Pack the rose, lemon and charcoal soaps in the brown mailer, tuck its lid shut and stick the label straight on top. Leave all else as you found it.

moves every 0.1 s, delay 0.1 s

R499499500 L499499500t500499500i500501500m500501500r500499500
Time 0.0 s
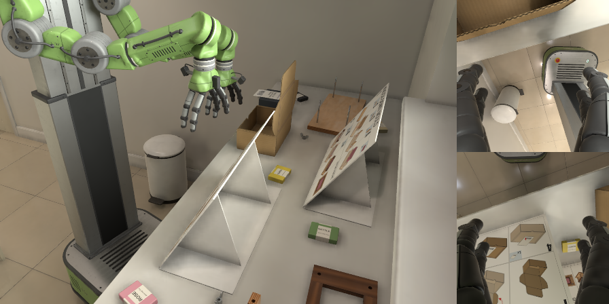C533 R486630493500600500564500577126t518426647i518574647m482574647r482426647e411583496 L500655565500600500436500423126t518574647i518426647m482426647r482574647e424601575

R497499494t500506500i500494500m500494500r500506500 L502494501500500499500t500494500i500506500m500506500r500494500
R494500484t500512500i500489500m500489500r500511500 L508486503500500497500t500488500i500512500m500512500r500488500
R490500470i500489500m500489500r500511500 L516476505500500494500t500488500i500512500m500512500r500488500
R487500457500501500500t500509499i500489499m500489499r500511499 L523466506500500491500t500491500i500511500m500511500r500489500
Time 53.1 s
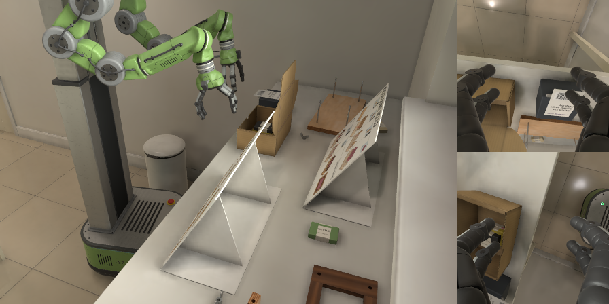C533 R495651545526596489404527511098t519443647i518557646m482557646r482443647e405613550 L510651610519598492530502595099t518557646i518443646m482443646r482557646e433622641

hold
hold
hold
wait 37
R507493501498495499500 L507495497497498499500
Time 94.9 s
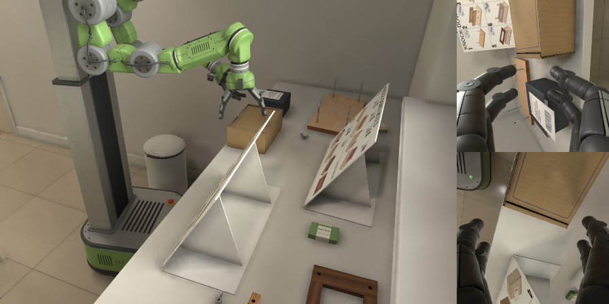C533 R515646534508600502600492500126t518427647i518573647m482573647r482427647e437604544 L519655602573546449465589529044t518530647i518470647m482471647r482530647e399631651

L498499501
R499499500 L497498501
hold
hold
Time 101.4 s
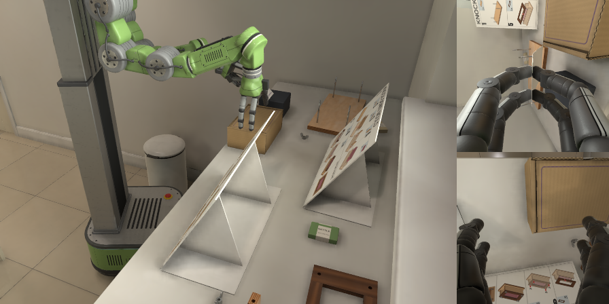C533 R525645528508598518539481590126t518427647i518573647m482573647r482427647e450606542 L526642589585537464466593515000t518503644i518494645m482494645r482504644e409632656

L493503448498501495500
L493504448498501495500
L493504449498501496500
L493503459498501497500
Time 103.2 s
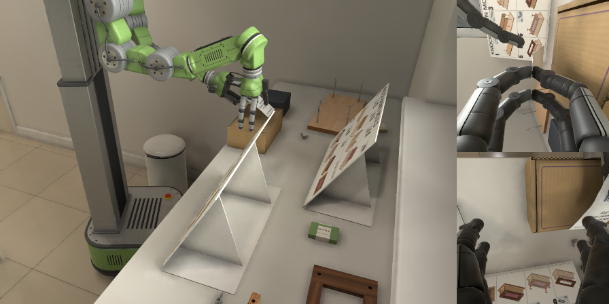C533 R525645528508598518539481590126t518427647i518573647m482573647r482427647e450606543 L523645562587529461473596512000t518503644i518494645m482494645r482504644e417634645

R503510510 L498512502502500505500
R504513513 L497514503503500506500t500475484r500464473
R504514513 L496515503503500507500
R504515513500501500500 L496514502503500508500
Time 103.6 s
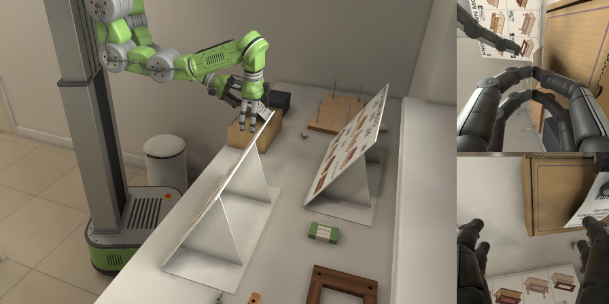C533 R526649532508598518539481590126t518427647i518573647m482573647r482427647e451609544 L522650563585537463466593515000t518503644i518494645m482494645r482504644e418633644

R503517514 L497512502504500508500
R503518515 L498510501504500508500
R501518514 L498510501503500508500
R501518512 L498508501503500508500
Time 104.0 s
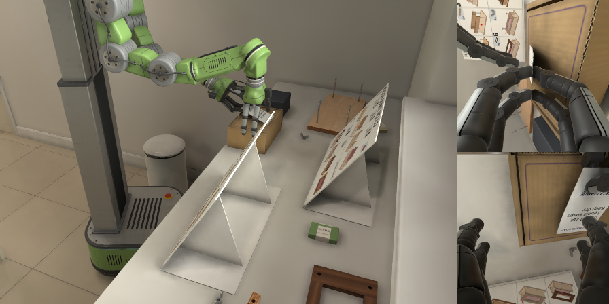C533 R528657537508598518540481590126t518427647i518573647m482573647r482427647e451613547 L521656563580548465456588520000t518503644i518494645m482494645r482504644e420632643

R500515508 L498506502503500506500
R499513505 L498504501502500504500
R499511502 L499502501
R499510501 L499500501500500501500
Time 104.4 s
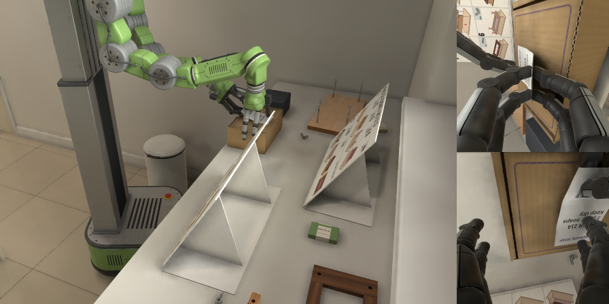C533 R528663540508598518540481590126t518427647i518573647m482573647r482427647e450616547 L521659563576555467450583523000t518503644i518494645m482494645r482504644e421631641

R499507501
R499505501
R499504501
Ri500497501
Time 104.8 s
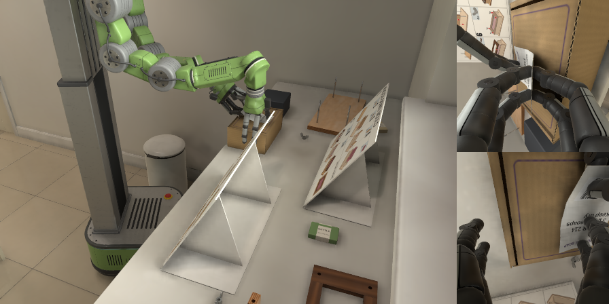C533 R529666540508598518540480590126t518427647i518575646m482573646r482427647e450617547 L521659564576556467449583523000t518504644i518494645m482494645r482504644e421631641

hold
R498503501i500496501 Lm500541467r500465474
Lt500495498i500524485m500524486r500484492
Ri500495502 Lt500499500i500492499m500492499r500499500
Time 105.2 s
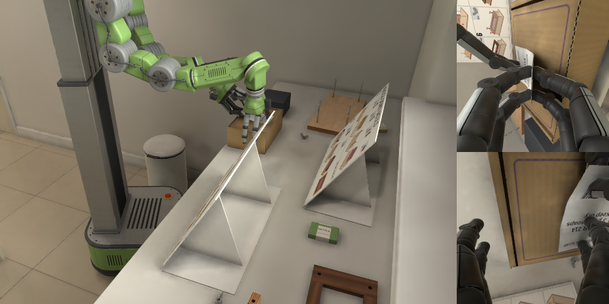C533 R529666540509598519539479589126t518427647i518575645m482574646r482427647e449617547 L521659564576556467449583523000t518504644i518494645m482494645r482504644e421631641

Lr500499500
Lt500498499i500492499m500492499
Ri500494503 Lt500499499i500491499m500491499
Rm500498501 Li500487502m500487502
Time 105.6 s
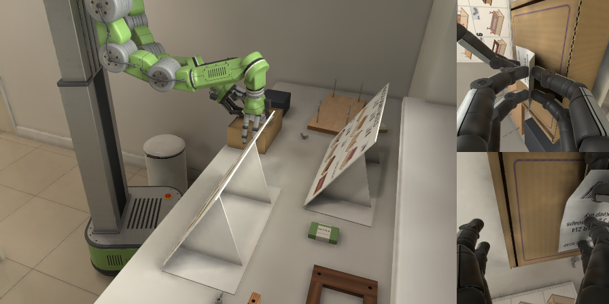C533 R529666540509598519540479589126t518427647i518575646m482574646r482427647e449617547 L521659564576556467449583523002t518504645i518486644m482486644r482504645e421631641

hold
Ri500493503
hold
Li500500501m500500501
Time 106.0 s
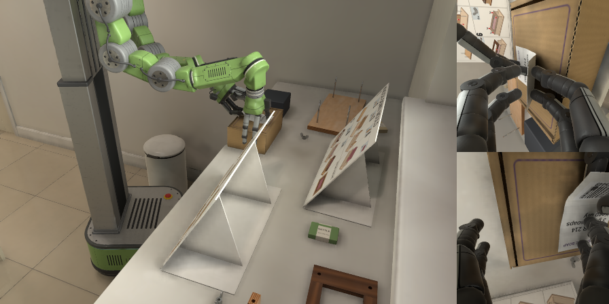C533 R529666540509598519539479589126t518427647i518574646m482573647r482427647e449617547 L521659564576556467449583523013t518505645i518476646m482476646r482504645e421631641

Ri500493502
hold
Ri500493502
Ri500493502 L500499500
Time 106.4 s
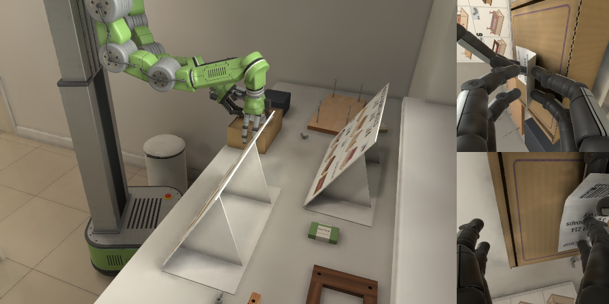C533 R529666540509598519539479589126t518427647i518574646m482573647r482427647e449617547 L521659564576556466449583523013t518504645i518476647m482476647r482504645e421631641

L505498499497500494500
L509497497495500489500
Ri500493503 L506498498496500491500
L500498500
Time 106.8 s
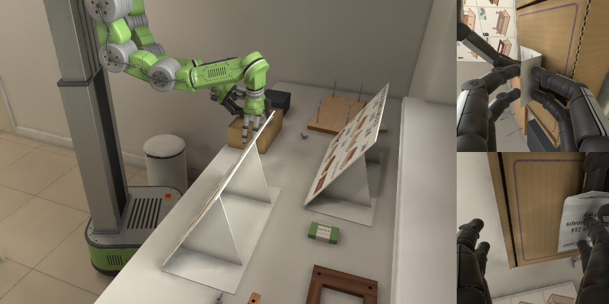C533 R529666540509598519540479589126t518427647i518573646m482573647r482427647e449617547 L523658563581547464457588519012t518504644i518476647m482475647r482504645e420632642

R498503501i500492503 L488500505501500503500m500502499
L479501509503500507500
L482500508503500506500
Rm500498500 Lm500499500
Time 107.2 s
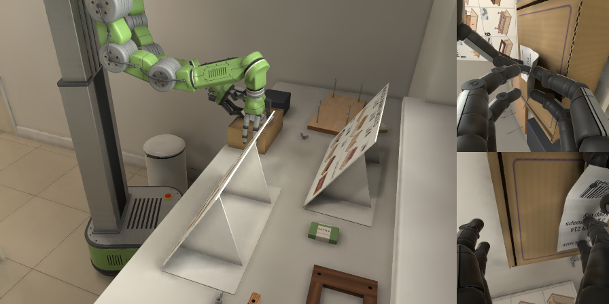C533 R529666540509598519540479589126t518427647i518573647m482573647r482427647e449617547 L518659565578552466453586521015t518506646i518476647m482477646r482503645e418632644

hold
Ri500494502 Lm500499500
hold
Ri500495502 L502498498499501498500
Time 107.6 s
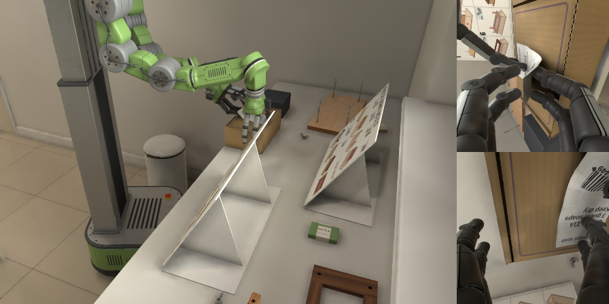C533 R529666540509598519539479589126t518427647i518572647m482573646r482427647e449617547 L518659565578553466452585521013t518505645i518476647m482476646r482503645e418632644

L505497495498501495500
L508498494497501494500
Rm500497502 L509499495497501495500
L506499497
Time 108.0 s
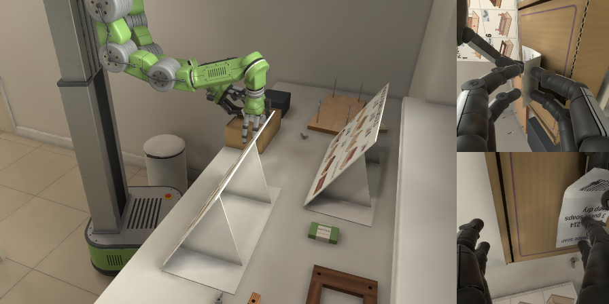C533 R529666540509598519540479589126t518427647i518572647m482573646r482427647e450617547 L520658563581547464457588519012t518504644i518476647m482476646r482503645e419633643

Ri500496502 Lm500501500
Ri500496501 Li500502499m500504500
L501500499i500503498m500506499
Ri500497501 Li500504498m500507499
